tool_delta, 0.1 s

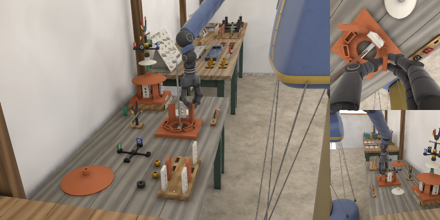R 102 656 1663, 1 100 0, 87 -1 49, 6, tips 0 -15 176, 15 13 178, -15 14 178. Base. Camera 784, -2 38 93, 100 6 0

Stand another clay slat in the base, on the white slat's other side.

R500500504500500500494t500519491i500485494m500486494 B500500500
